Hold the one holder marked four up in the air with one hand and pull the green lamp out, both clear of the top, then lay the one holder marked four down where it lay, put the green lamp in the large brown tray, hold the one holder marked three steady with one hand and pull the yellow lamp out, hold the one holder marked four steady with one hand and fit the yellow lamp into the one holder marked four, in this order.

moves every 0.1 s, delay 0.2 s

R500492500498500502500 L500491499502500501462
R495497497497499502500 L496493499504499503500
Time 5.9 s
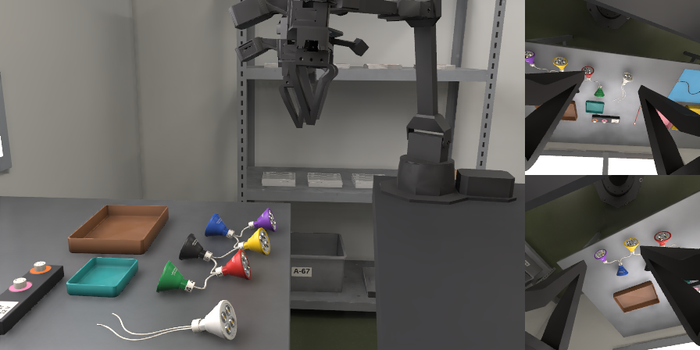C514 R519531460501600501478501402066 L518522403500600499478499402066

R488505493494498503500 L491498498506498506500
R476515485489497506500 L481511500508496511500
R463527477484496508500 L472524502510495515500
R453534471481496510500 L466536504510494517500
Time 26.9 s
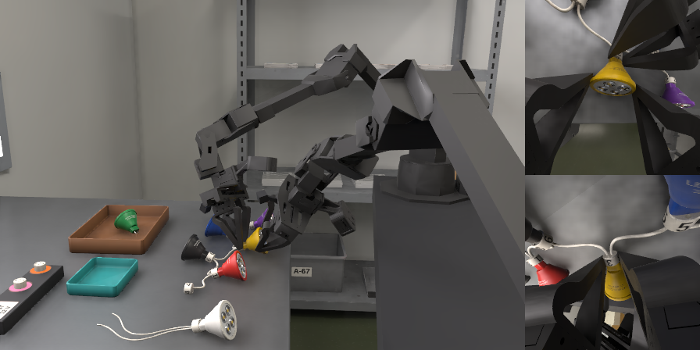C514 R494587453534588466527526593016 L499586450454584528509473596048

R483487505498503506500 L526472515506504500500
R483487506 L533470516506505499500
L541468517
R487486503498503505500 L543467515
R492485498498501504500 L541466512506504499500
R494484497498501503500 L537466508505503500500
L530467506505502500500
L525467506505502501500
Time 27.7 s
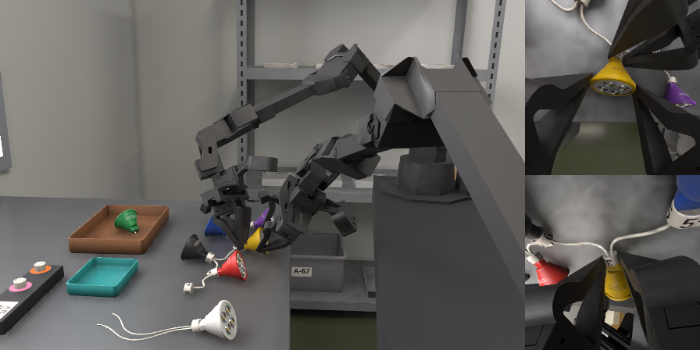C514 R495587452534588466526526593016 L500586449454584527508474596048

R488485503 L522468508
hold
hold
hold
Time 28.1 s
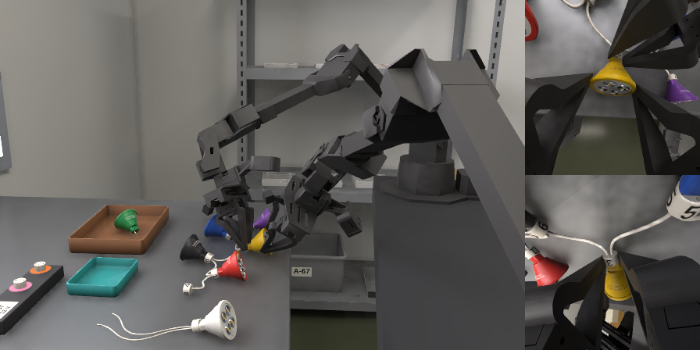C514 R496587450535587465525527593016 L501586447452584526508475596048

R487486505 L515473511505502500500
R487486503499502505500 L511476511
R485487505 L516476513
R482487507499503506500 L523474515506504500500
R479488510499504507500 L531473517506505499500
R478489512 L541471519507506498500
L551469521507507498500
R480489510 L558467521507508498500
R487487504499502505500 L556466517507506498500
R493485499498501503500 L550467513506505499500
R494485499 L540467508505503500500
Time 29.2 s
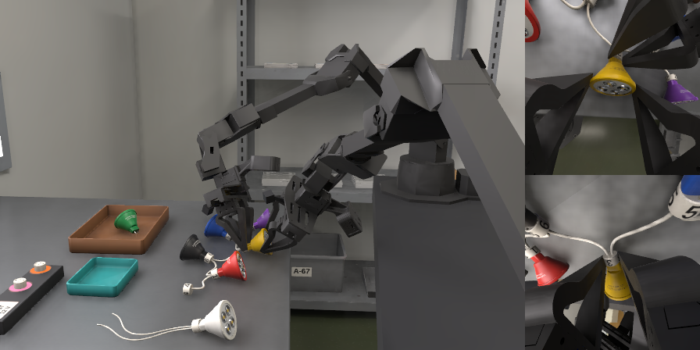C514 R496587450535587465524527593016 L501586447452584525508475597048

R492485501 L530468505504502501500
L525469506
R487486505499503504500
L522470510
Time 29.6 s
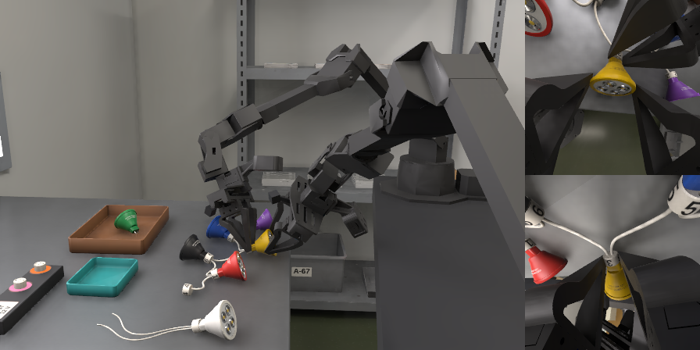C514 R498586448537586465523528593016 L503585445451584523506476597048

R486487508
R485485508500503505500 L522468512
R479478509499504507500 L525460518508504500500
R472470510498504510500 L529451523510505500500
R467467514499505511500 L535446527511506499500
R463466517499506512500 L542442529511508499500
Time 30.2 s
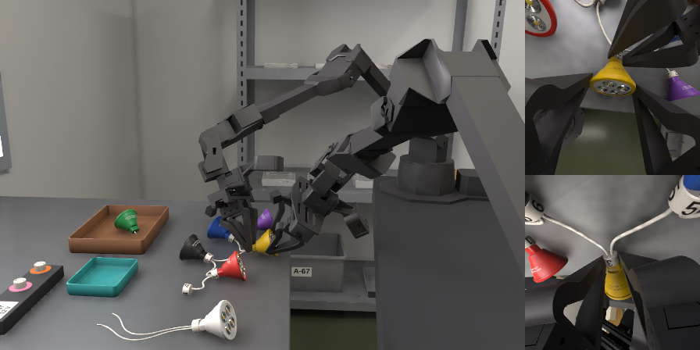C514 R498586448537586465523528593016 L504585444450584523506477597048

R461469520499507513500 L550443531512509498500
R461473522499508512500 L558445531512510498500
R463479523 L562451530511510497500
R466483523499508510500 L562455527510509497500
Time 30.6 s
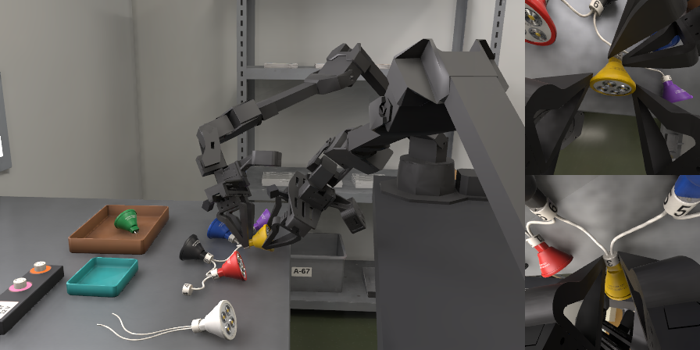C514 R497584448536587465522528593016 L502583445450583523506477597048

R473483518499505507500 L553458521509507498500
R481481513498503505500 L541460515507504499500
R485481510498501503500 L532461511506502500500
R487481508498501502500 L525464508506501501500
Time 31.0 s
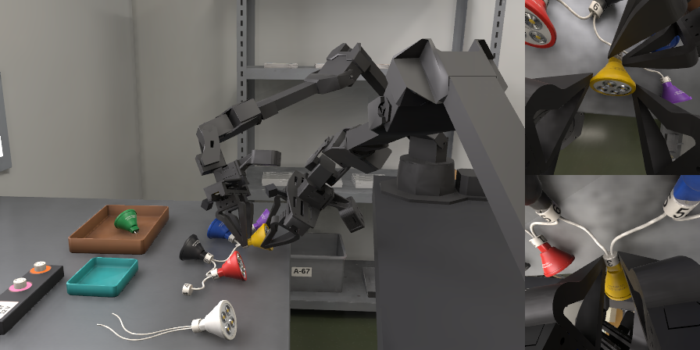C514 R496583448535587465522529593016 L502583445450583523506477597048

R486483509 L521465508
R485486509
hold
L520471509
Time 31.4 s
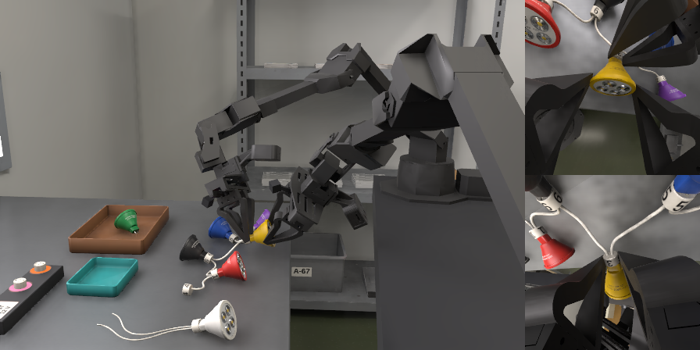C514 R497581447538586464521530593016 L503581444448583522505477597048

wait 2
R488484506499502505500 L508482512505503500500
R491480502497502505500 L497491514504504501500
R490481504497503505500 L494495516504505501500
R490483505497504505500 L494497517503506501500
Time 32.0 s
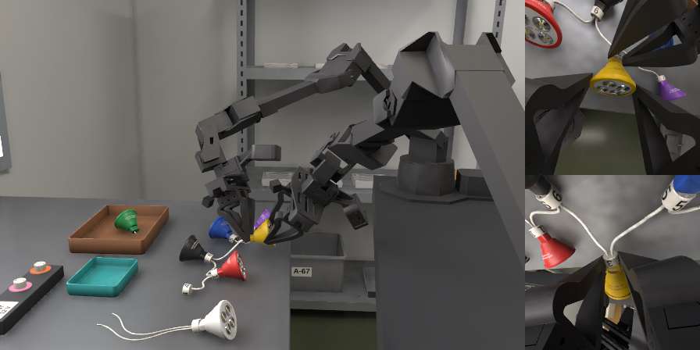C514 R497581447538585464521530593016 L503581444448583522506477597048

R492482503497504505500 L496495514
R493480501497503505510
R493477499496502505508
hold
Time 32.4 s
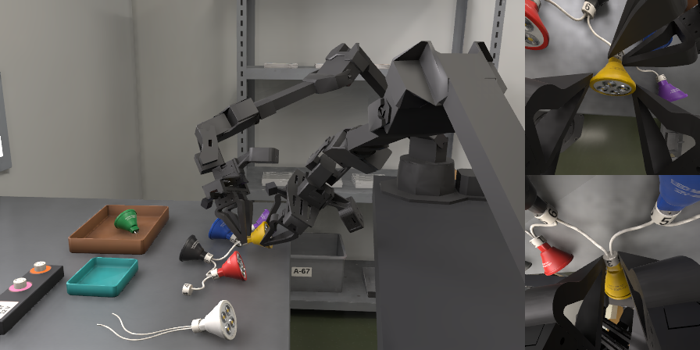C514 R496583450537586464524529593016 L501582446449583525509477597048

hold
R494476498497501505500
R496484498498501504500
R497491498499501502500
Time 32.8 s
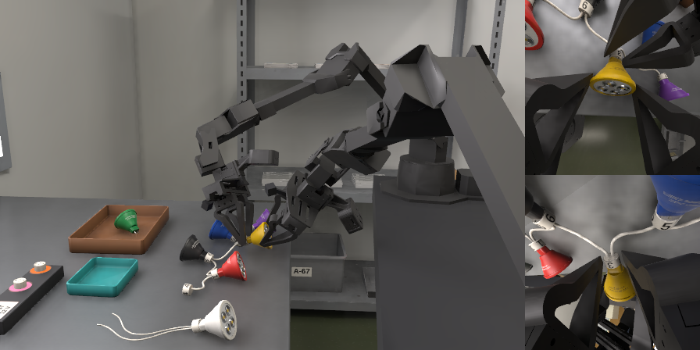C514 R496584450536585462525530592024 L501583447449582525511477597048

R496491498499500502500
R494489498
R493490498
R493492499
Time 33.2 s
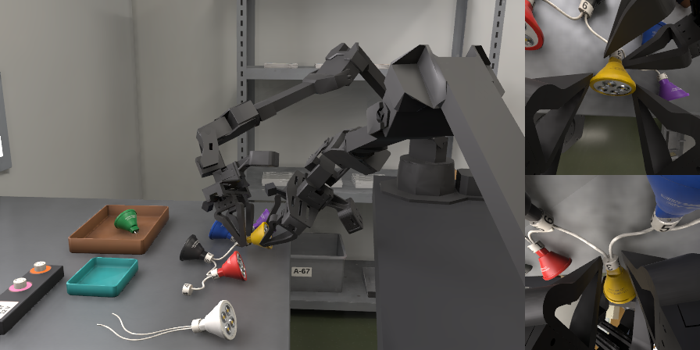C514 R496585450536585462526530592024 L501583447449582525511477597048

R494494500
hold
hold
hold
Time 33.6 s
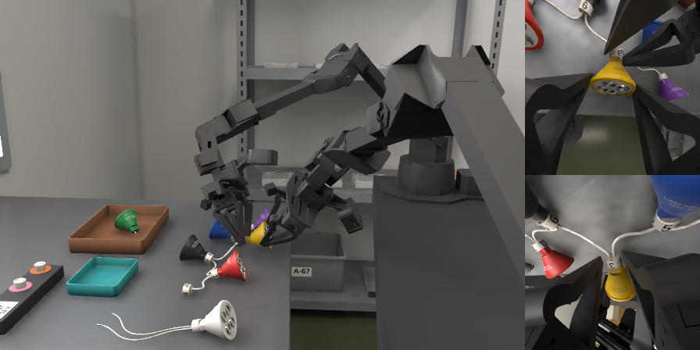C514 R495584450536586463525530592024 L501583447449582525511477597048

R495494500500500502500
R495494500500499502476
hold
hold
hold
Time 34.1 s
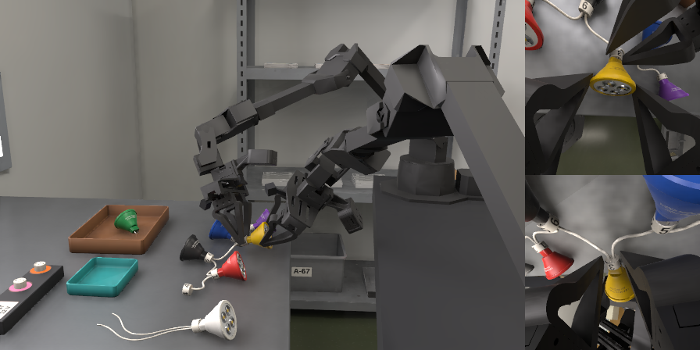C514 R495584451536586463525529592016 L501583447449582525511477597048

R495493500499500502500 L500488506
R492490501499501503500 L506483509504501501500
R488487503498502505500 L513478511505502501500
R484486506498503506500 L519476514505503500500
R480487509499504507500 L526474516506504500500
R477488512499505507500 L532474518506506499500
R475488514500505508500 L537473520
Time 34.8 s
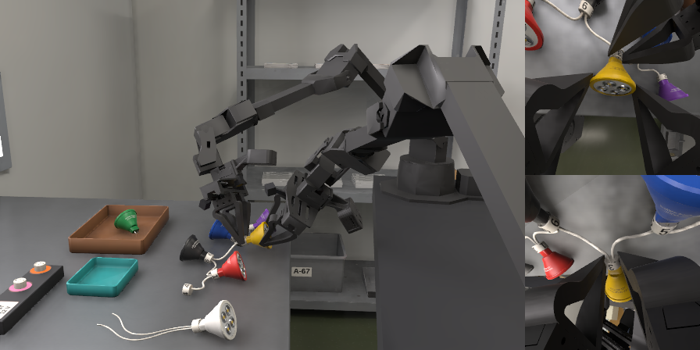C514 R495584451536586463524530592015 L501583447449582525510477597048

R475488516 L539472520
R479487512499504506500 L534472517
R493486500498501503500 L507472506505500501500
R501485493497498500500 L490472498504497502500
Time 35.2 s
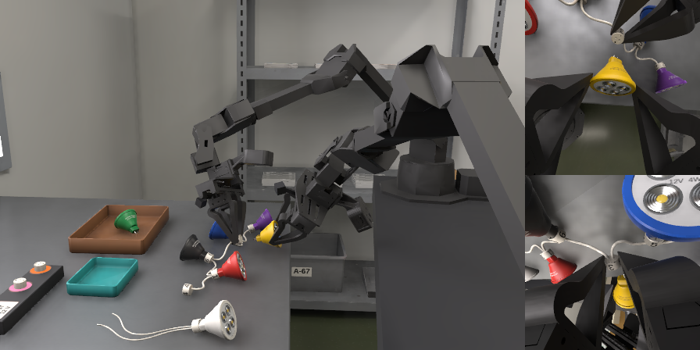C514 R491584454531587463526530592015 L508583449451583527514476596048

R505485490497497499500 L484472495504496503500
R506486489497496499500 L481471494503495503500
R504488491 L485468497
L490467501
